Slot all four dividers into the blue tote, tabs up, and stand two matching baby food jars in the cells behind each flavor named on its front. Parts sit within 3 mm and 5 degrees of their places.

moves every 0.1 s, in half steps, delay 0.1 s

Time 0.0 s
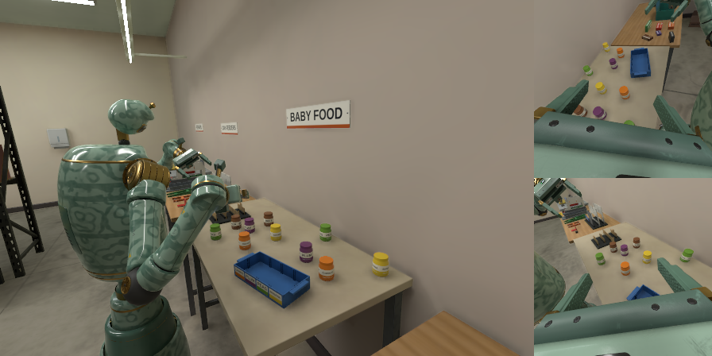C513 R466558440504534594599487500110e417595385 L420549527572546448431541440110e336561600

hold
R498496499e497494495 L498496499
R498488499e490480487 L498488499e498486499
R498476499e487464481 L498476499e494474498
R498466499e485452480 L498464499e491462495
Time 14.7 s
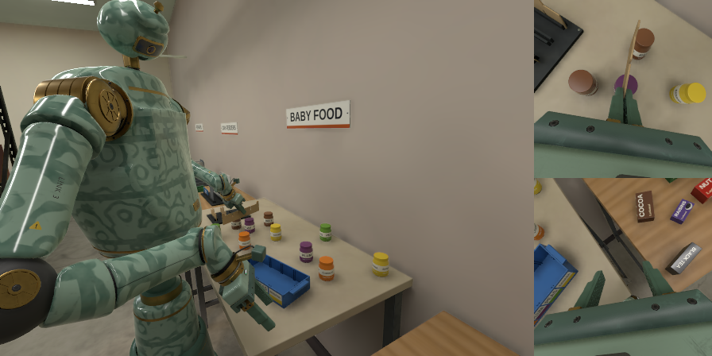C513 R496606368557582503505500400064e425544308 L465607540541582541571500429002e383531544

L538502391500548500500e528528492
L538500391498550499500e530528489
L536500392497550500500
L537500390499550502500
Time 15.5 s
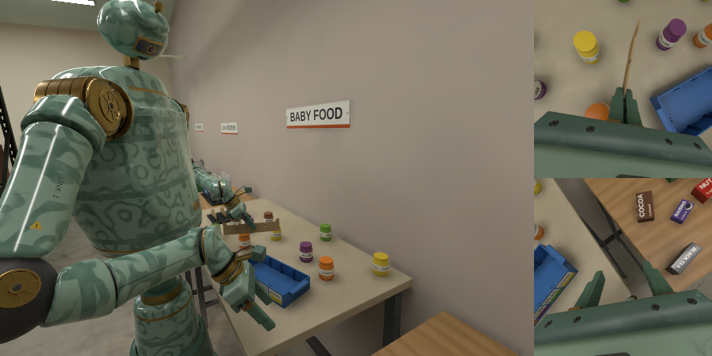C513 R496606368557582503505500400064e425544308 L481607492558581503505501400002e399544539

L533500389500548500500e558534468
L534500390500548500500e562532466
L533502389499550502500e571528465
L531504391499550502500
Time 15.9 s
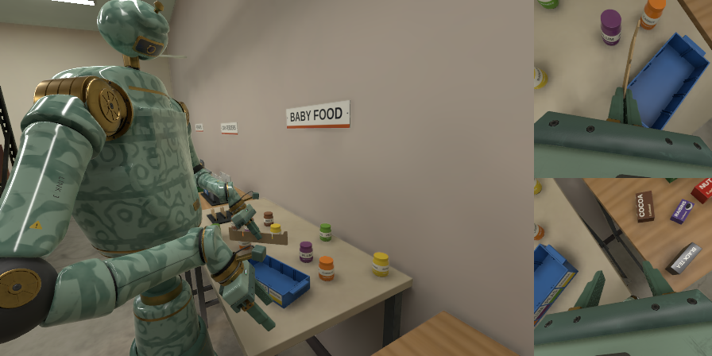C513 R496606368557582503505500400064e425544308 L489607468555582483469501405002e412551532

L532508393498548499500
L529514397498548499500
L523522420499538502500
L513532453499526502500
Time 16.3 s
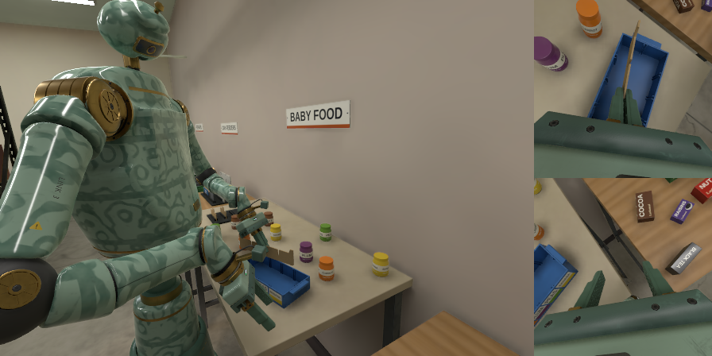C513 R496606368557582503505500400064e425544308 L495610444545582464437501423002e429555523

L507526480500514500500
hold
L500502500
hold
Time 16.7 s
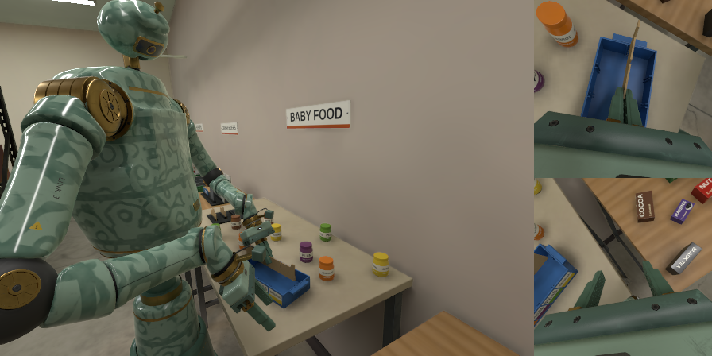C513 R496606368557582503505500400064e425544308 L497614438540582459428500431002e435556519

hold
L503502500
L506506499498500499500
L504514501
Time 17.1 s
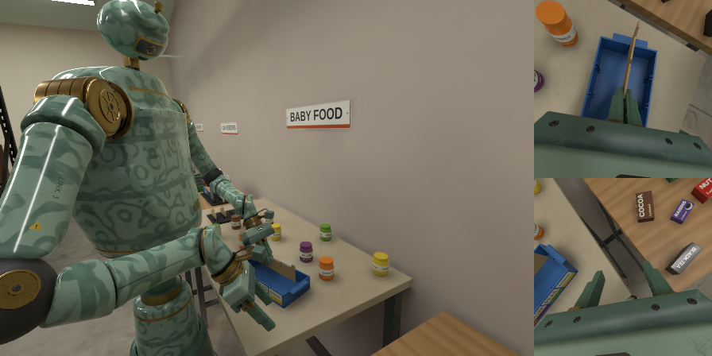C513 R496606368557582503505500400064e425544308 L497615438540582459428500431002e435556519

L502520501e494506492
L500524500e493508489
L499528502e496506489
L500520500
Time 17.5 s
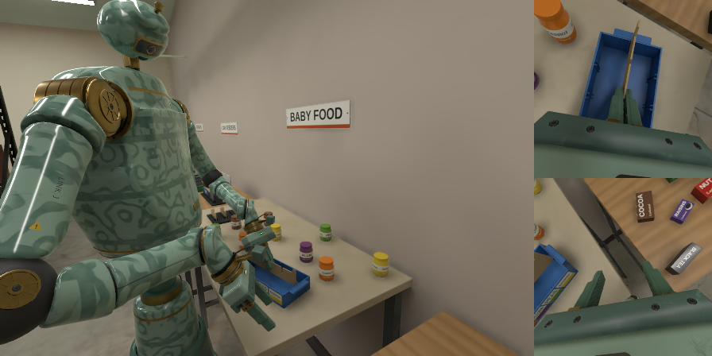C513 R496606368557582503505500400064e425544308 L498620438540581458428500431002e434557518

R500500500 L500506500
hold
hold
L500514500
L500528500
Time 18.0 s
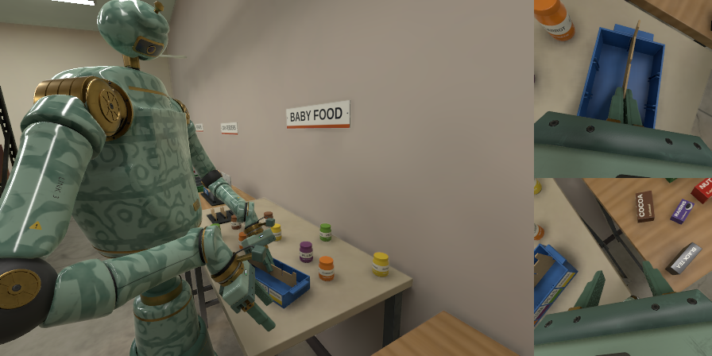C513 R496606368557582503505500400064e425544308 L498622438540581458428500431002e434557517

L498530499
L497528500
L497518500
hold
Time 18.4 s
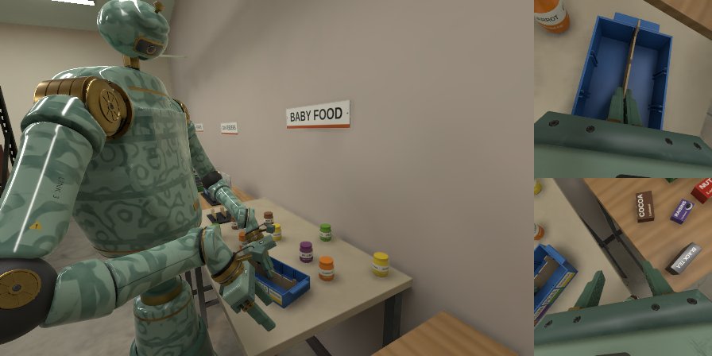C513 R496606368557582503505500400064e425544308 L498628438540581458428500431003e434558515

Le507498501
hold
hold
L499508502500500500513
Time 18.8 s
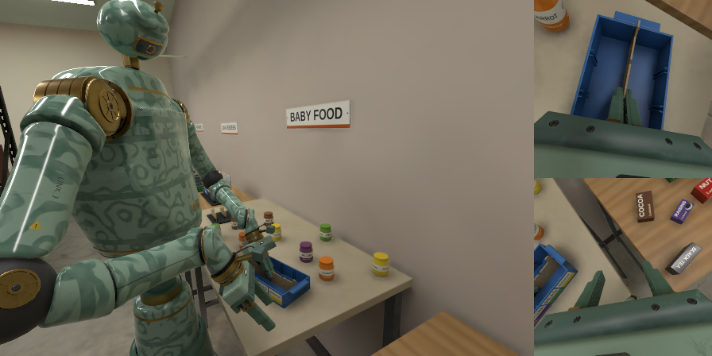C513 R496606368558582503505500400064e425544308 L498628438541581458428500431003e435558515

hold
L501502498
hold
L500494500
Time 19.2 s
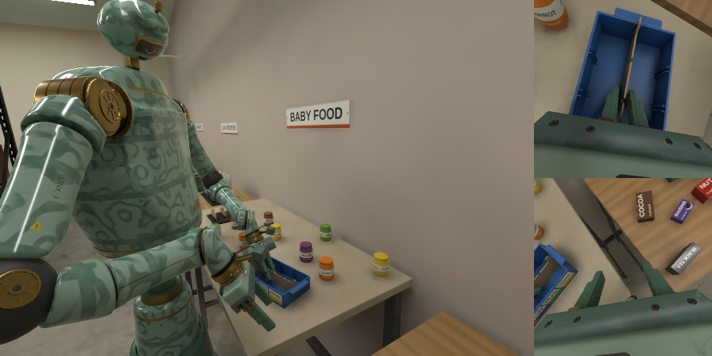C513 R496606368557582503505500400064e425544308 L498629438540581458428500431016e435558515

L500472500
L499448502500496503500
L494440510498482514500
L489442522499466526507
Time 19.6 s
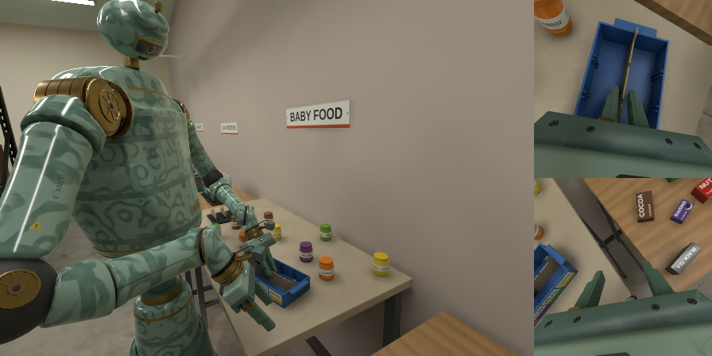C513 R496606368557582503505500400064e425544308 L498623438540582459429500430016e435557517

L482458534501456530500
L474470546500452531500e474504507
L470480555501448530500
L467486561503448528500
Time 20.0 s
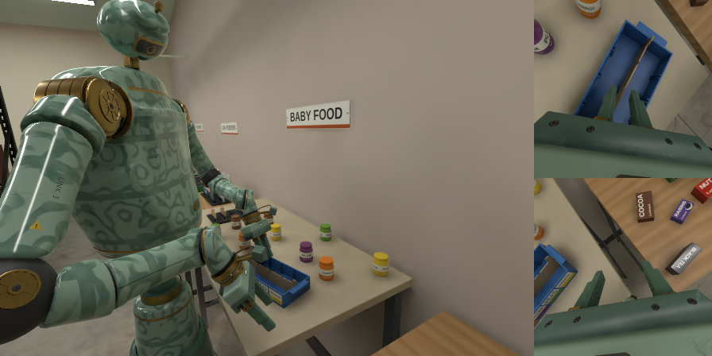C513 R496606368557582503505500400064e425544308 L494613445533589469454486412023e432556520

L467492564504446527500
L466496566507444526500
L463496566509446523500
L462498567509446520500
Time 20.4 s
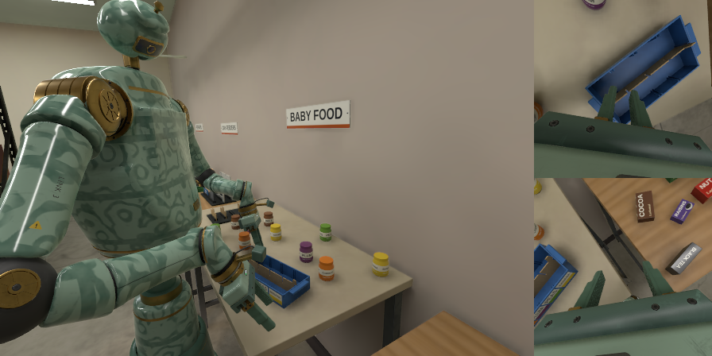C513 R496606368557582503505500400064e425544308 L487611459524595483496483401023e425556523

L461500572510444519500e464500512
L459502575512442517500
L459502575513442516500
L457500576515442513500
